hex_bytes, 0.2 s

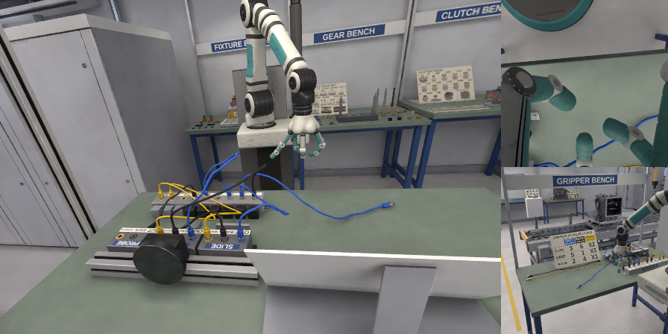R 160 317 771, 0 100 0, 37 0 -93, 39, tips 0 -27 133, 113 -37 129, 16 22 133, -16 22 133, -109 -35 133. Base. Camera 473, -4 41 91, 99 11 0

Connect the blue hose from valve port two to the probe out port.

91D91182E8107FD44EC20800800800800800800800800800800800800800800800800800800
